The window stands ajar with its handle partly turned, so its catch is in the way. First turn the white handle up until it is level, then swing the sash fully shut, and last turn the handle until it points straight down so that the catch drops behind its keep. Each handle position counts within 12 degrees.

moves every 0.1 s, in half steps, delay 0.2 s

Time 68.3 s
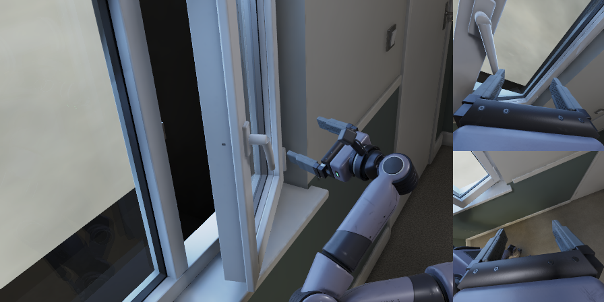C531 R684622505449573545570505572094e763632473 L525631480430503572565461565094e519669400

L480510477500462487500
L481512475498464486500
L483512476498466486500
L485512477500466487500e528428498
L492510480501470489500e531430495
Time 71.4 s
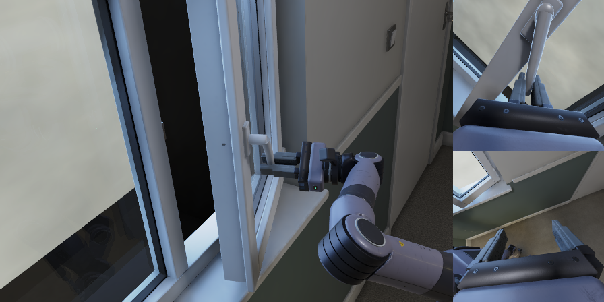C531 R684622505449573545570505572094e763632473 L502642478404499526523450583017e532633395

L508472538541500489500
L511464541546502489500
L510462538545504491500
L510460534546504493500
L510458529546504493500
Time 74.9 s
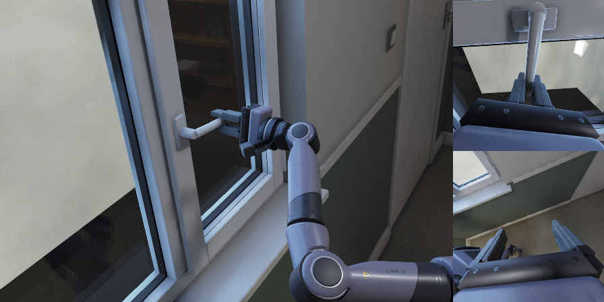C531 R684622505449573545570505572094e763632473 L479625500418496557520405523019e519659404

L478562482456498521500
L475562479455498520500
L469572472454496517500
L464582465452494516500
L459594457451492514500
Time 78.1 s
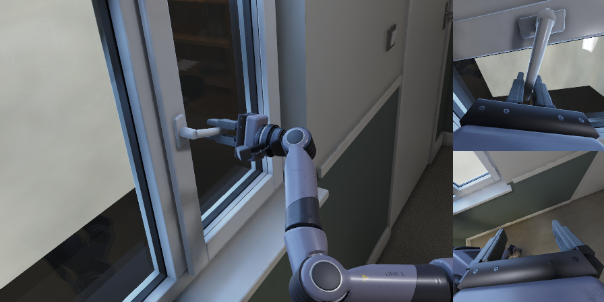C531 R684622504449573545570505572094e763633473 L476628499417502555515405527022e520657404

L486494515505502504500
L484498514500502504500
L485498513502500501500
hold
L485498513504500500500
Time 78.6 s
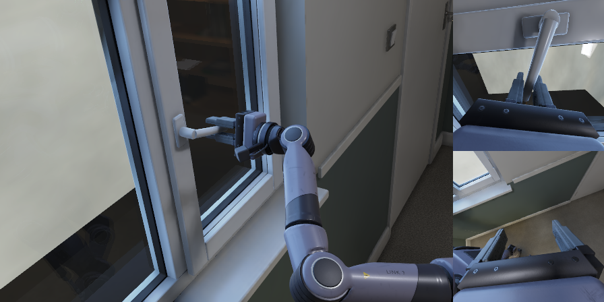C531 R684622504449573545570505572094e763632473 L476628500417503556513404524023e520657404

hold
L483502512502500501500
L476512508492500507500
L470522503483500512500
L467534499478500514500
L462546495472498515500
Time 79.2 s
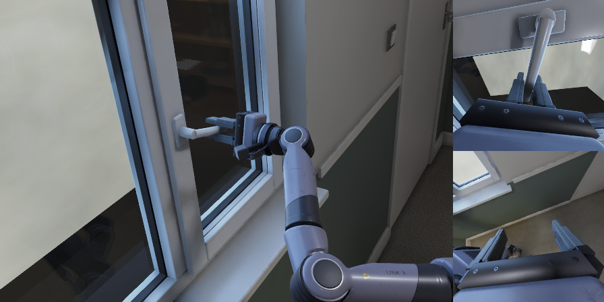C531 R685622505449573545570505572094e763632473 L475627500418500557519406528021e520659403

L462554490469496514500
L460558487468496511500
L458558486468496511500
L457556483467496513500
L457556479465496516500
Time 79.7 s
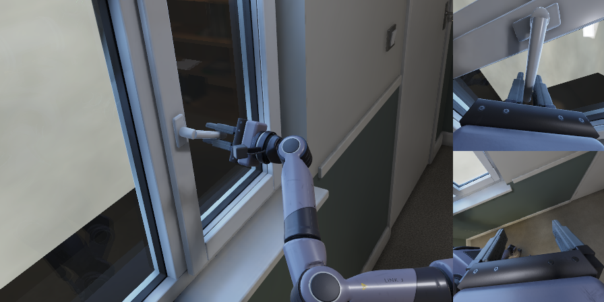C531 R685622505448573545570505572094e763633473 L474632498418499558533417545022e519666402

L456554476463494517500
L455552474462494519500
L455548469462494519500e504554493
L455544469462494519500
L456542467462494519500
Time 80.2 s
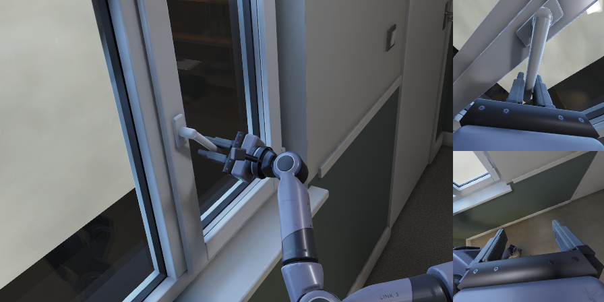C531 R685622505449573545570505572094e763632473 L471638494418499558547440565021e519679401

L457538465462496519500
L456536463463496520500
L457532461463496520500
L457530461464494518500
L456526458463494520500
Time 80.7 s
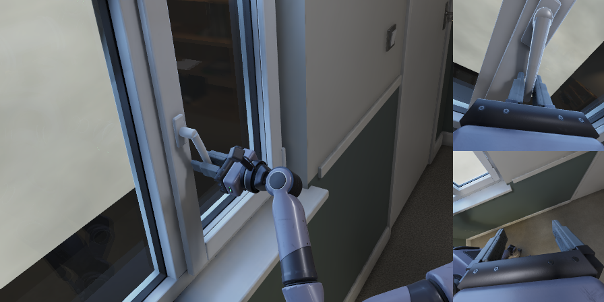C531 R685622505449573545570505572094e763632474 L466642487419499558556472578021e520689399

L456524458463496520500
L457520457463496520500
L458518459467494517500
L464516469478494509500
hold
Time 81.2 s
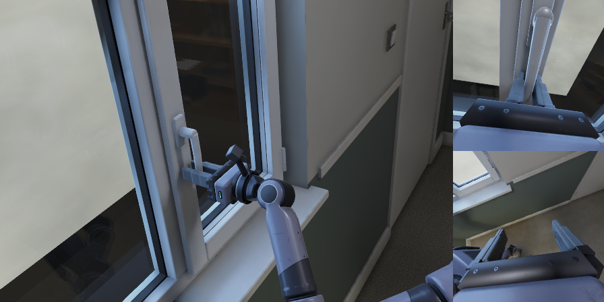C531 R685622506449573544570505572094e763632473 L463643482419500558558505581022e521693397

hold
L475518479502494496503
L482518487506494492515
L484518488504494493500
hold
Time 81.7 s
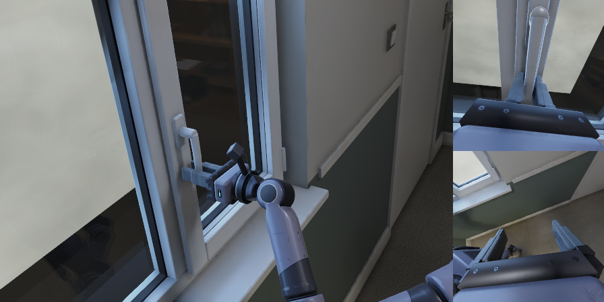C531 R684622506449573545570505572094e763632474 L463643482418500557557503582022e521692397

hold
L502500496498500504540
L521500484499500502540
L545498471499500502526
L566498457
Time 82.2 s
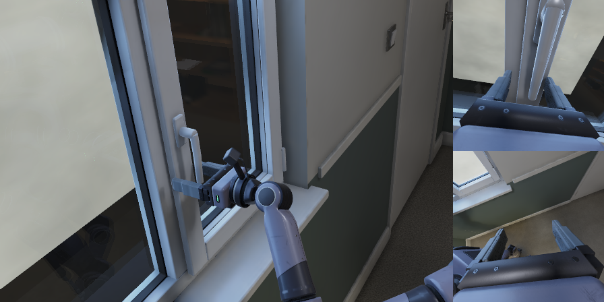C531 R684622505449573545570505572094e763632474 L462645479417501556556502583079e522694397

L579498448
L577498448
L562498459
L536500477
L512500493
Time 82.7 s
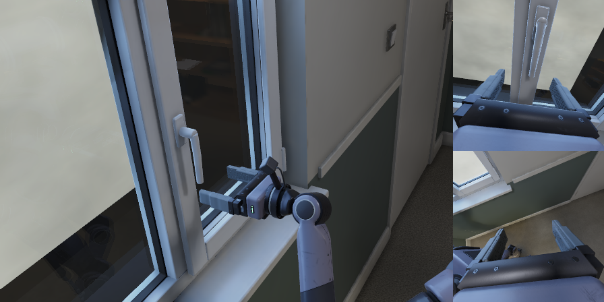C531 R684622505449573545570505572094e763632473 L480645467417501556556503583094e526705395

hold
hold
hold
hold
hold
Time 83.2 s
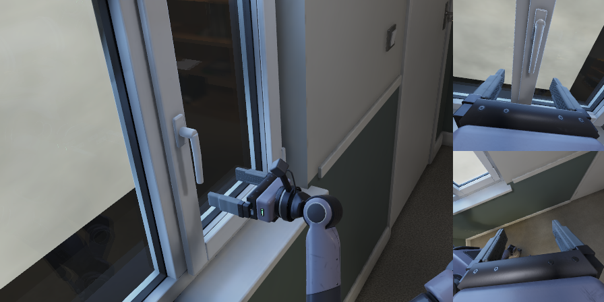C531 R684622505449573545570505572094e763632474 L482645466417501556556503583094e526705395

hold
hold
hold
hold
hold
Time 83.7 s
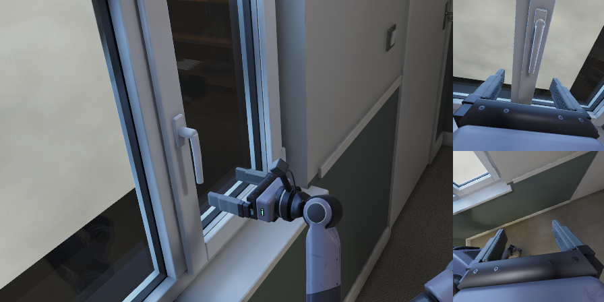C531 R684622505449573545570505572094e763632473 L482645466417501556556503583094e526705395

done
